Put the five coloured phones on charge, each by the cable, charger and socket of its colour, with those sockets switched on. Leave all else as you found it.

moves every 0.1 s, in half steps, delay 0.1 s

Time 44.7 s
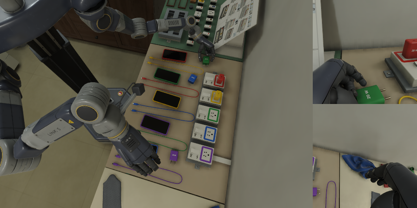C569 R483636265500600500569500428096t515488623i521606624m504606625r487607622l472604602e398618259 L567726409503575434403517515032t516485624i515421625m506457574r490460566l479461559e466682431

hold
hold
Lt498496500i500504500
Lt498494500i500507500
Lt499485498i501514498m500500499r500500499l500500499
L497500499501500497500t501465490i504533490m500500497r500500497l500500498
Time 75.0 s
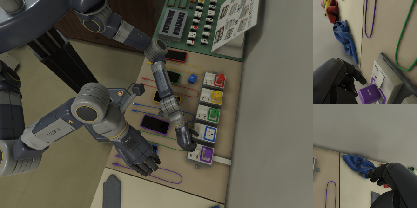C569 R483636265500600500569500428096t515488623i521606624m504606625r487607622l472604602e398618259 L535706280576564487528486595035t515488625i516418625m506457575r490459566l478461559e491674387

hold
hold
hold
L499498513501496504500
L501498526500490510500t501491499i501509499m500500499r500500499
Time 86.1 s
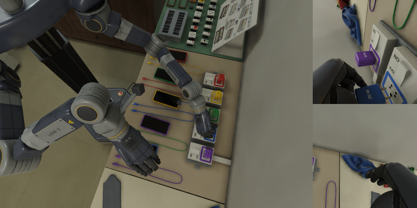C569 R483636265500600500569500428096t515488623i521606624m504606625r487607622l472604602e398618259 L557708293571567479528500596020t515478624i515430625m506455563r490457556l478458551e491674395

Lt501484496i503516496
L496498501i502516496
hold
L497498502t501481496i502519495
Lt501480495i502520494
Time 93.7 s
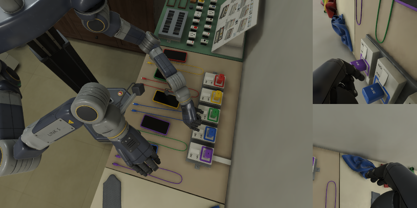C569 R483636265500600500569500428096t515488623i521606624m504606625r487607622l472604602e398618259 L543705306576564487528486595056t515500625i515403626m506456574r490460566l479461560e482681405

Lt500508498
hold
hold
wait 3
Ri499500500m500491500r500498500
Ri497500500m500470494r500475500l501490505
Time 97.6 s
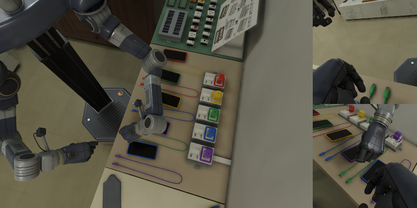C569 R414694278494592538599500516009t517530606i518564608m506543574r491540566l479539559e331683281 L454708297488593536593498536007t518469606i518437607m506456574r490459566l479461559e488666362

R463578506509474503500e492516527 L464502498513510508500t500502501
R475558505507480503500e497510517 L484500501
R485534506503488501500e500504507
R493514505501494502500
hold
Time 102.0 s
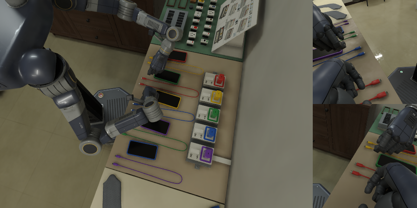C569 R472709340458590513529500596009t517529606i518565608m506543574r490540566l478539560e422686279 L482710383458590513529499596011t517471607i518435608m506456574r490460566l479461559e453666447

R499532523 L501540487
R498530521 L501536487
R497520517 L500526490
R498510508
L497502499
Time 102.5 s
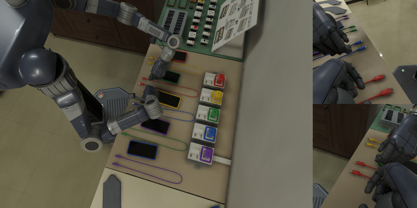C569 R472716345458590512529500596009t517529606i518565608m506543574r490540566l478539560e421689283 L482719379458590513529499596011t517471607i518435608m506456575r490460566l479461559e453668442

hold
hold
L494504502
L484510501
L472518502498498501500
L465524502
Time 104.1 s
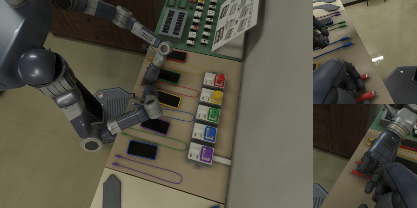C569 R472716345458590513529500596009t517529606i518565608m506543574r490540566l478539560e421689283 L471731379458590510528502596007t517468607i519438607m506456574r490460566l479461559e445677446

L498514504t500497500i499503501
Li499503501
Lt500498500
R498500501 Lt500502500i499498502
Lt500493496i501506497m500500498r500500498l500500499
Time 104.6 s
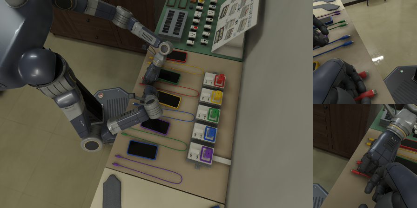C569 R472716345458590512529500596009t517529606i518565608m506543574r490540566l478539560e421689283 L471731380458590511528502596002t518465606i518441607m506456574r490460566l479461559e445677446

Lt501485491i503515490m500500497r500500497l501500497
Lt502478487i504520486m500500497
R498498501 L496504501i504520486m500500497r500500497l501499497
Lt502478486i504521485m500500497r500500497l501500497
Lm500500497
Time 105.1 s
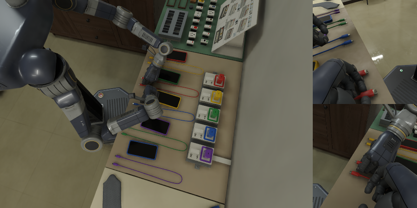C569 R472716345458590513529500596009t517529606i518565608m506543574r490540566l478539560e421689283 L471732380458590512528501596001t518465605i519442607m506456571r490460563l479460556e445677446

Lm500500497r500500497l500500498
hold
Lt502478486i505522484m500500497r500499497l500500498
hold
L497502502m500500497r500499498l500499498
L497500502
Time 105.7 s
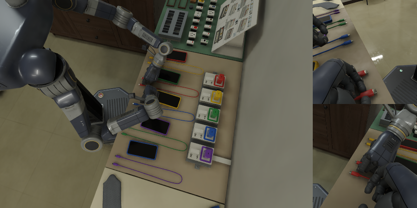C569 R472716345458590513529500596009t517529606i518565608m506543574r490540566l478539560e421689283 L471732380458590512528501596001t518464606i519442607m506456566r490459558l479461553e445677446

L496494501
L498486501m500499498r499499499l500499499
L498474501t501482489i504519486
R497500502 L498466504t500486492i503515489m500499498r500499498l500499499
R500502510 L501460512t500490495i503512492m500499498r500499498l500499499
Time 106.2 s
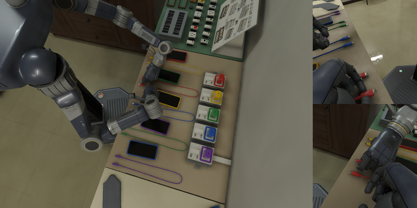C569 R472716345458590513529500596009t517529606i518565608m506543574r490540566l478539560e421689283 L471728380458590512528500596001t518465606i519442608m506455563r490458557l478459551e445676447

R503506522 L506458523t500491496m500500499
R507514541 L512466545i500511493r500499500
R509520559 L516476565e497484534
R510522566 L517484573t503489494i497508495m500500501l500500501e495484535
R510520564 L517488571e496486529
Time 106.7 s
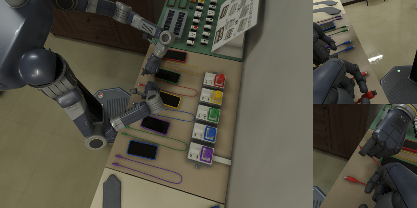C569 R474720355458590512528500596009t517529606i518565608m506543574r490540566l478539560e427690287 L474719391458590512528500596000t516466608i520448602m506455561r490457555l478458550e444673455

R509516548 L512492552500500500500t503487491i500503503
R505510528 L507496531t502490494i499499506m500500501r500500501
R499504513502500499500 L502498513t501494496i498496508m500501503r500501502l501501501
Lt501493495m500501504r500501503l501502503
Li499497506m500501505r500501503l501502503
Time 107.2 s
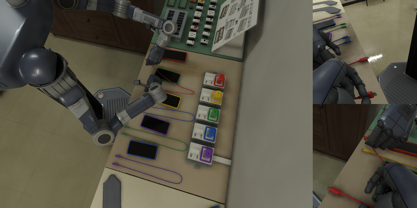C569 R476723365458590512528500596009t517529606i518565608m506543574r490540566l478539560e431690289 L477718401458590511528501596000t516465609i521453600m506455563r490457557l478458551e444672458

Lt502493496i500500502r500501503l501501503
Lt501495498i500503499
Lt501495498i500503499
Lt501494497i501504498
Lt501493497i501505498m500500501
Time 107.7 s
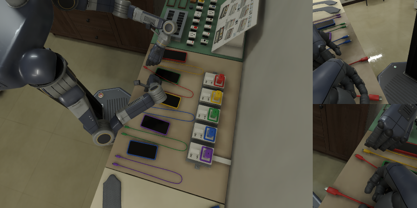C569 R476723365458590513528500596009t517529606i518565608m506543574r490540566l478539560e430690289 L477718401458590512528500596000t517460606i519449606m506456568r490459561l479460555e444671458

Lt501493496i501506497
Lt501495497i500504498m500500498r499499498l500499499
Lt501498499i500501500m500500497r500500497l500499498
R499494498 Lt500500499i500499500m500500498r500500498l500500499
R498484497 Lt500505501i499493501m500500502r500500502l500500501
R498468494 Lt500510501i498488501m500500505r500501505l501502505
R501448487 L497496499t500511501i498487501r500501504l500501505
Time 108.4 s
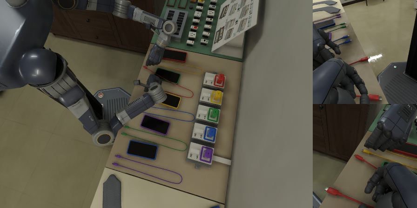C569 R476722364458590513528500596009t517529606i518565608m506543574r490540566l478539560e431690289 L477718401458590512528500596000t517461606i519447607m506456566r490459559l478460554e444671458

R502430482 L499492498m500500502r500500502
R501414480 L499486496t500504499m500500502r500500502l500500502
R501412480e533470474 L500490483i500499500m500500504
R499422481e532468476 L503500466r500500502
R500442486 L506512452i500501500r500500502
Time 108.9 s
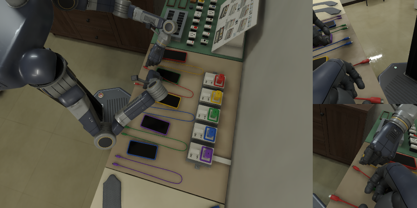C569 R477700359458590513528500596009t517529606i518565608m506543574r490540566l478539560e438683283 L478716398458590512528500596011t517472606i517434608m506457573r490459564l478461559e445671456

R499462491 L507520444
R499480496 L506524442
L507524444
L507520454
L504512471
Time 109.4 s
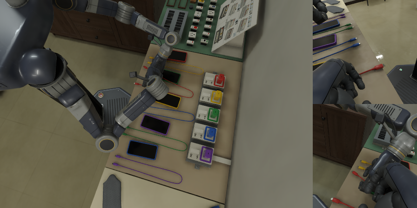C569 R477693357458590513528500596009t517529606i518565608m506543574r490540566l478539560e440681281 L480721384458590512528500596011t517472606i517435608m506456574r490459566l479461559e450671446

L501506484
R497498502
hold
hold
hold
L506492501502504499500
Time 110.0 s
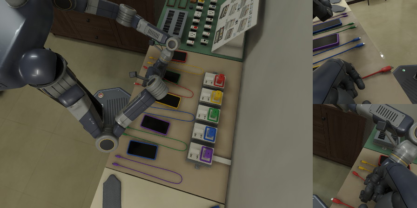C569 R477693357458590513528500596009t517529606i518565608m506543574r490540566l478539560e440681282 L481723380458590512528500596011t517472606i517435608m506456574r490459566l479461559e451671443

L517484500502508499500
L536472499499512498500
L549462500498518497500
L547462516499524496500
L533470533499526496500
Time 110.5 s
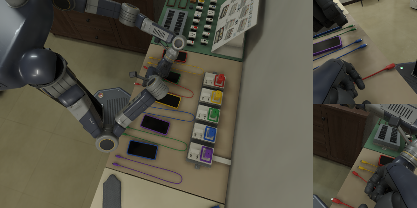C569 R477693357458590513528500596009t517529606i518565608m506543574r490540566l478539560e440681282 L489718380461591515537500593011t517472606i517435608m506456574r490459566l479461559e458663435

L501492548497528495500
L473516555497528495500e491508536
L452532550498524497500e481524550
L446534538499520498500
L455526524499514498500
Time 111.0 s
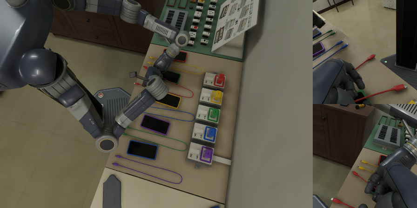C569 R477693357458590513528500596009t517529606i518565608m506543574r490540566l478539560e440681282 L488718392469592522559500581011t517472606i517435608m506456574r490459566l479461559e458661439

L472516512500510500500
L486508505
L494500502
hold
hold
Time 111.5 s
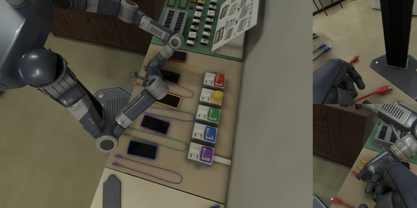C569 R477693357458590513528500596009t517529606i518565608m506543574r490540566l478539560e440681282 L482722396471593525565500576011t517472606i517435608m506456574r490459566l479461559e455665444

L491504504499500498500
L483510507498498497500
L472518512495498493500
L464522515494498492500
L467524513
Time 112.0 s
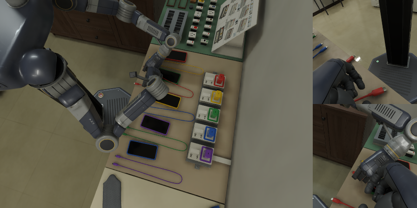C569 R477693357458590513528500596009t517529606i518565608m506543574r490540566l478539560e440681281 L477726397475594522565500576011t517472606i517435608m506456574r490459566l479461559e451668448

L477524509498500497500
L486522505498500497500
L494518502
L498512501
L498510501t500496501i501505500
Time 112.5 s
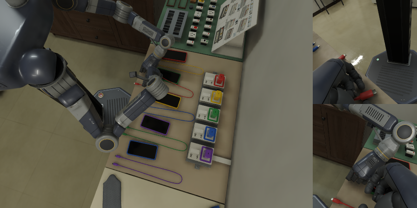C569 R477693357458590513528500596009t517529606i518565608m506543574r490540566l478539560e440681282 L473731399477595520564499577011t518472606i517435608m506456574r490459566l479461559e445673452

L498510501
Lt499495501i500505500
Lt499496500i500505500
Li501505500
Lt499496499i501506499
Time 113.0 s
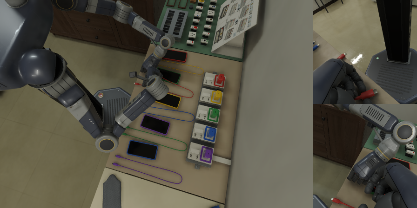C569 R477693357458590513528500596009t517529606i518565608m506543574r490540566l478539560e440681282 L474731399478595521564498577005t519469607i518441608m506456574r490459566l479461559e446673452

Lt499496499i501506499
Lt499497498i500505497m500500499
Lt501488493i503513491m500500497r500500497l500500498
Lt502479487i505519484l501500497
Lt502478486i505522483m500500497
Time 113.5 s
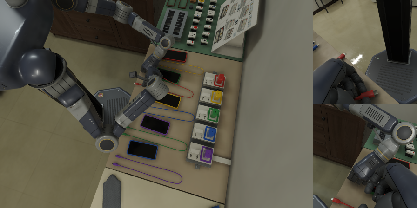C569 R477693357458590513528500596009t517529606i518565608m506543574r490540566l478539560e440681282 L474732398478595521564499577001t518466606i519444608m507456573r490459565l478461558e446673452

Lt502477486i505522484m500500497r500500497l501499497
Li505522486m500500497
Lm500500497r500500497l500500498
Lt503477486m500500497r500500497l500500498
hold
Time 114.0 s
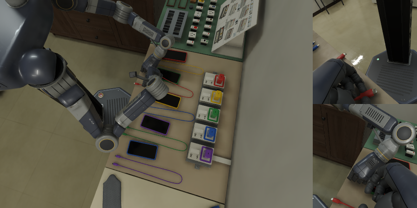C569 R477693357458590513528500596009t517529606i518565608m506543574r490540566l478539560e440681281 L474732399477595520564499577000t518465606i519445607m507456568r490459560l479460554e445674452

R498502501 Li505521484m500500497r500499497l500499498
R495510503 L497502502
R493522507 L497498502m500500497l500499498
R486544512 L497492502m500499498r499499499
R480564516 L498484501t503479487i504520486m500499498r499499499l500499499
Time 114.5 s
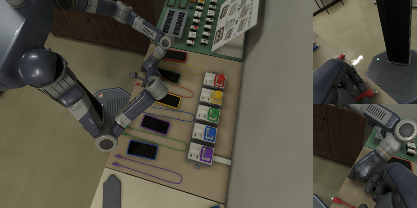C569 R476698359458590513528500596009t517529606i518565608m506543574r490540566l478539560e437684283 L473731399477595520564499577000t518465606i519445607m507456564r490459557l478459551e445674452

R476572522e460528520 L498470501t503483490i504517489m500499498r499499498l500499499
R476576522e460526520 L499460503t502487493i503513493m500499498r500499498l500499499
R478574520e462526522 L506454508t502490494i502511494
R479568519e464522522 L510452515r500499499
R486550515 L511462516m500500501r500499500
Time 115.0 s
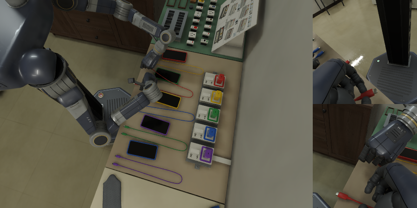C569 R470717364457590513528500596009t517529606i518565608m506543574r490540566l478539560e427690288 L475722400477595520564499577001t519465606i519445608m507454561r490457555l478458550e446671454

R490530510 L511476516
R493514505
L499498503
R499498498
hold
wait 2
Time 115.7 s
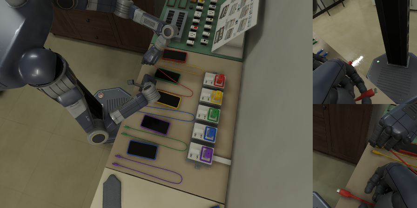C569 R469723365458590513528500596009t517529606i518565608m506543574r490540566l478539560e423693291 L477717403477595520564499577001t519466606i519444608m507455562r490457555l478458550e447669455

hold
hold
R497500499
hold
R497500499
L498498501
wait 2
R494502502
R487504506499502498500
R476510514
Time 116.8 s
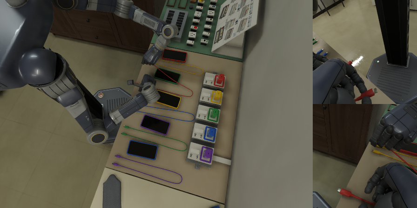C569 R468724366458590513529500596009t517529606i518565608m506543574r490540566l478539560e421693292 L477717403477595520564499577001t519466606i519444608m507455562r490457555l478458550e447669455

R468514520499500498500
R467516523499500498500
R470518521499502498500
R477520513
R487518506501500497500
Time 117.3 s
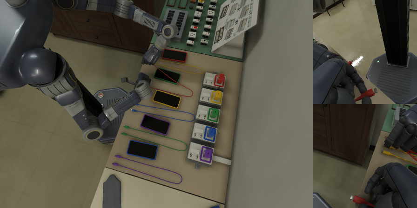C569 R461728371459591512530500595009t517529606i518565608m506543574r490540566l478539560e415696295 L477717403477595520564499577001t519466606i519444608m507455562r490457555l478458550e447669455

R495516503 Lt500490495l500500501
R497514499500500500500
R497510499
R497506499
R497506499t500499501
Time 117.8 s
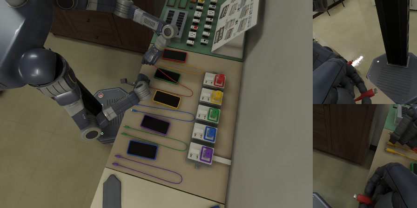C569 R460732371460591513530500595009t518529606i518565607m506543574r490540566l478539560e412696296 L477717403477595520564499577001t519466606i519445608m507455562r490457555l478458551e447669455

Ri499501500
Rt500504501i500496500
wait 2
Rt499503501i500496501
Ri500496501
Ri500496501
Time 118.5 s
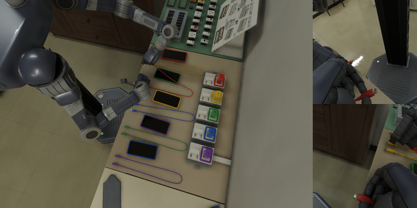C569 R460732371460591513530500595003t518533606i518560607m506543574r490540566l478539560e412696296 L477717403477595520564499577001t519466606i519445608m507455562r490457555l478458551e447669455

hold
Rt500507496i501492496m500500499r500500498l501500499
Rt501516490i503485490m500500497r500500497l501500497
Rt503522485i505480484
Ri505480485m500500497r500500497l501500497
